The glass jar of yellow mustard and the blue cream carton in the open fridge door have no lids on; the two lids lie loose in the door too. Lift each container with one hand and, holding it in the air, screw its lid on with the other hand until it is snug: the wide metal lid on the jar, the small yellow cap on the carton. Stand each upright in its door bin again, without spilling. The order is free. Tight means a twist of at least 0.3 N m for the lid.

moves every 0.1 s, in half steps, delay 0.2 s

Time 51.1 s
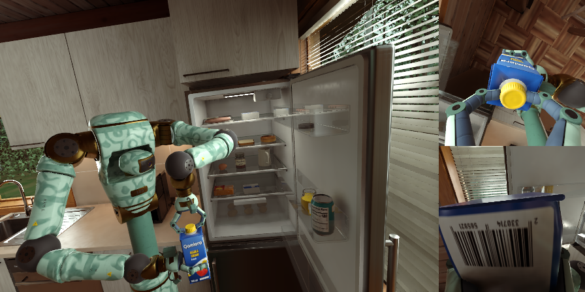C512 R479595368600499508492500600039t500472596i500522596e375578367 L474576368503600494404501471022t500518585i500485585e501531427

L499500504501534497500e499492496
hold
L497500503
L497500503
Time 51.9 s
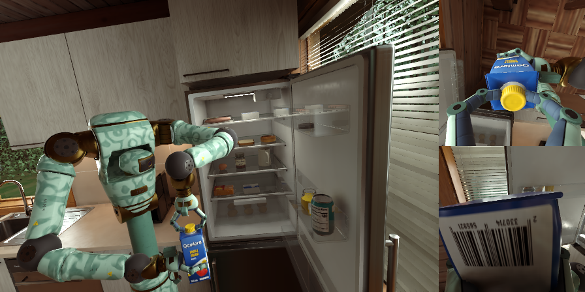C512 R479595368600499507493500600039t500472596i500522596e375578367 L474576368502600494400502495022t500518585i500486585e501530427

Lt500506500i500495500
Lt500514500i500482502
Lt500517506i500474511
Lt500517511i500478511
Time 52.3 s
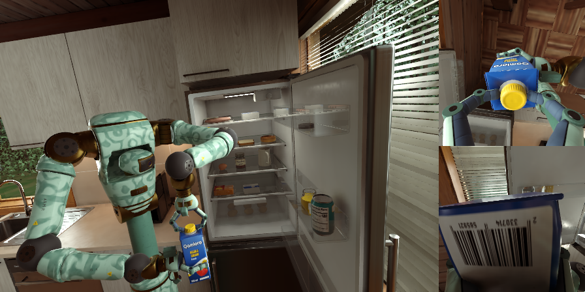C512 R479595368600499508492500600039t500472596i500522596e376577367 L474576368502600494400502495035t500525585i500479586e501530427

Lt500511509
Lt500505505
hold
hold
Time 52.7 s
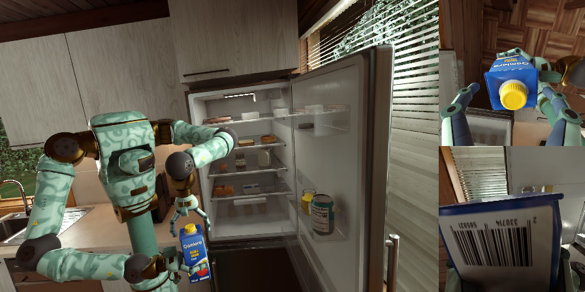C512 R479595368600499508492500600039t500472596i500522596e376577367 L474576368502600494400502495075t500542596i500457596e501530427

hold
L498494505493502498500
L496488508487502498500
L498482511480500498500
